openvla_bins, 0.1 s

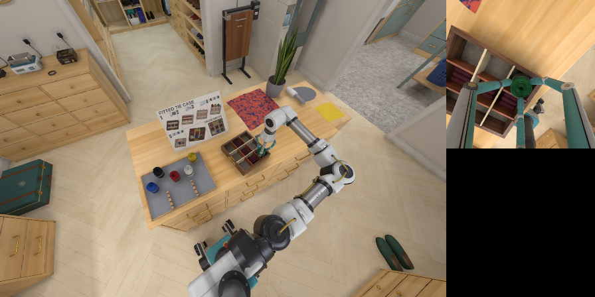R 248 11 983, 0 52 85, 60 68 -42, 45, tips 0 -28 198, 27 15 199, -25 14 198. Camera 923, 0 -52 -85

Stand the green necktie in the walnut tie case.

128 128 128 128 128 128 45 128 126 128 132 130 129 124 130 129
